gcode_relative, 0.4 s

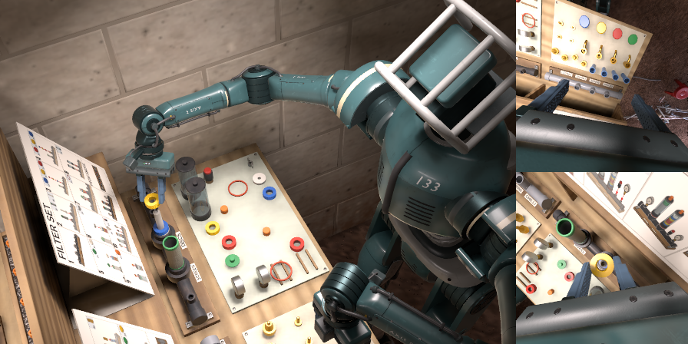R 547 -423 232, 26 33 -91, 78 -63 0, 39. L 406 199 413, 0 0 -100, 0 100 0, 110. Base. Camera 721 586 1530, -27 -57 -78, -88 48 -5

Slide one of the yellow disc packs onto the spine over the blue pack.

T1 G91 G1 X-0.6 Y-0.4 Z-14.3 A0.0 B0.0 C0.0 S35.8
